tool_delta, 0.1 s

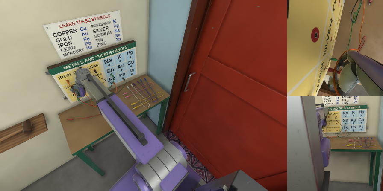R -496 665 619, -91 42 -8, 40 90 16, 0, tips 17 36 105, 19 56 103, 7 32 70, -8 29 64, -17 31 57. Base. Camera 855, 0 74 67, 100 0 0

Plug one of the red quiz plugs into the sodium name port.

R504500502500500500500t502511492i502491495m500500500r499500500l501500501 B500500500
